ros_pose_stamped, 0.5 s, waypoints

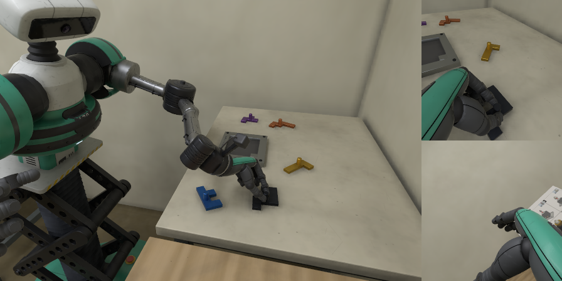R 383 -406 295, 73 67 16, 57 -72 40, 96, tips 15 -12 123, 21 106 124, 4 106 125, -13 107 122, -28 104 102. L 642 -18 28, 61 -13 -78, -22 -98 -1, 5, tips 15 -30 124, 16 -56 126, 6 -43 75, -10 -40 66, -21 -39 60. Base. Camera 640 -580 475, -21 85 -48, 97 24 0
right_pose: {position: {x: 0.3826, y: -0.4060, z: 0.2954}, orientation: {x: -0.543, y: -0.357, z: -0.751, w: 0.123}}
right_gripper: {position: 0.0960}
right_thumb: {thumb_x: 0.0149, thumb_y: -0.0119, thumb_z: 0.1231}
right_index: {index_x: 0.0211, index_y: 0.1056, index_z: 0.1242}
right_middle: {middle_x: 0.0039, middle_y: 0.1062, middle_z: 0.1253}
right_ring: {ring_x: -0.0126, ring_y: 0.1067, ring_z: 0.1216}
right_little: {little_x: -0.0281, little_y: 0.1044, little_z: 0.1022}
left_pose: {position: {x: 0.6424, y: -0.0180, z: 0.0285}, orientation: {x: 0.937, y: -0.104, z: 0.331, w: 0.033}}
left_gripper: {position: 0.0052}
left_thumb: {thumb_x: 0.0154, thumb_y: -0.0296, thumb_z: 0.1244}
left_index: {index_x: 0.0159, index_y: -0.0563, index_z: 0.1260}
left_middle: {middle_x: 0.0063, middle_y: -0.0433, middle_z: 0.0746}
left_ring: {ring_x: -0.0095, ring_y: -0.0402, ring_z: 0.0657}
left_little: {little_x: -0.0215, little_y: -0.0390, little_z: 0.0600}
base: {forward: 0.0000, left: 0.0000, turn_left: 0.000}

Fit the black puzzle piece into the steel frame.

right_pose: {position: {x: 0.3826, y: -0.4060, z: 0.2953}, orientation: {x: -0.543, y: -0.357, z: -0.751, w: 0.123}}
left_pose: {position: {x: 0.6378, y: -0.0099, z: 0.0685}, orientation: {x: 0.937, y: -0.107, z: 0.330, w: 0.034}}
left_gripper: {position: 0.0000}
left_thumb: {thumb_x: 0.0163, thumb_y: -0.0470, thumb_z: 0.1194}
left_index: {index_x: 0.0191, index_y: -0.0406, index_z: 0.1193}
left_middle: {middle_x: 0.0063, middle_y: -0.0434, middle_z: 0.0688}
left_ring: {ring_x: -0.0095, ring_y: -0.0402, ring_z: 0.0611}
left_little: {little_x: -0.0201, little_y: -0.0395, little_z: 0.0552}
